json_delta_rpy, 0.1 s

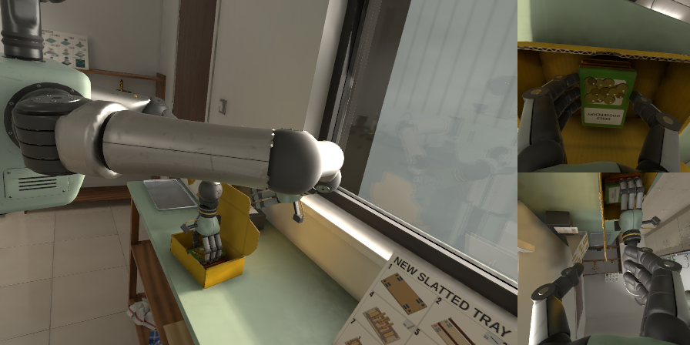R 613 -161 308, 0 82 -57, -100 1 2, 60, tips 0 -39 145, 23 38 147, 0 38 147, -23 38 147. L 519 -1 46, 0 0 -100, -1 100 0, 72, tips 0 48 145, 23 -42 146, 0 -42 146, -23 -42 147. Base. Camera -19 -787 669, 65 69 -31, 75 -64 15

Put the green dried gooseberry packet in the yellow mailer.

{"right": {"position": {"x": -0.5, "y": 2.2, "z": -1.1}, "grip": 0.48}, "left": {"grip": 0.45, "thumb": {"thumb_x": 0.0, "thumb_y": 13.4, "thumb_z": 3.4}, "index": {"index_x": 0.0, "index_y": -8.3, "index_z": 1.0}, "middle": {"middle_x": 0.0, "middle_y": -8.0, "middle_z": 1.5}, "ring": {"ring_x": 0.0, "ring_y": -7.0, "ring_z": 1.0}}}
